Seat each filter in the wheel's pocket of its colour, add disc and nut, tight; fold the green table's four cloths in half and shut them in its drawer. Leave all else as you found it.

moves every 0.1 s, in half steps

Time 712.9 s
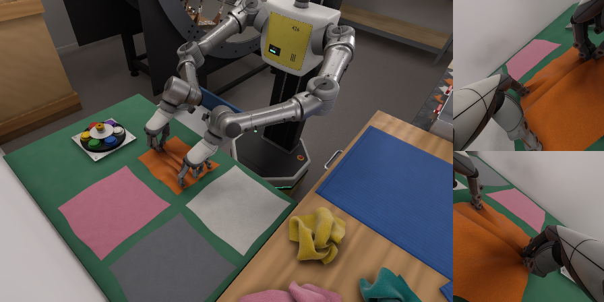C546 R446691440498600497433496426000t519552631i528562636m507558634r489546560e468650550 L483691408499600499573501568104t509509633i526389635m507386635r489457571e586626443

R501498501t502521489i494482493m498488494r500500501 L501498501m500501500
R501496501t499504497i496493496m499499498r500499505 L501492501
R501494501t496483503i498506499m500511501r500499506 L501484501m500502500
Rt496476504i499511500m501515502r500497508 L501476501
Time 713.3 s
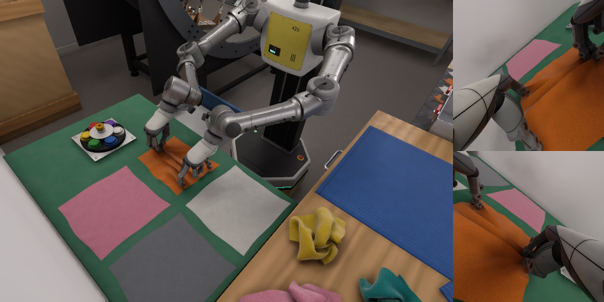C546 R446691440498600497433497425000t519551630i527563636m506559633r489545563e468650550 L483691408500600500573501568104t509508633i526389635m507387635r489457571e586625443

Rt495474503i498512500m501516502r500498507 L502474504m500502500
Rt498487501i499507500m500507501 L502474504
Rt499497500 L503480503
Rm500499500 L501488501
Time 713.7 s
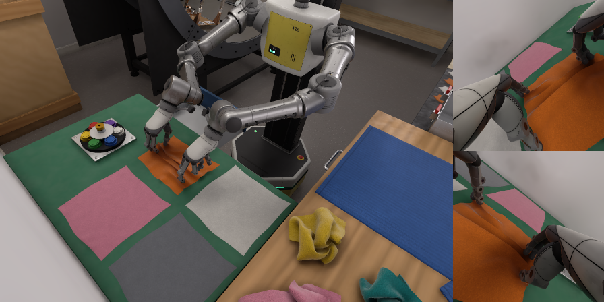C546 R446690440498600497433497425032t515526634i525574635m507575635r489543571e468650550 L483686408500600500573500568103t509508633i526389635m507389635r489457571e587623442

Ri500499500m500499500
hold
hold
R503494503t500498500i500502500m500502500 L502494504t501495500i500502500m500504500
R503490503 L503492503t501492500i500505500m500508500
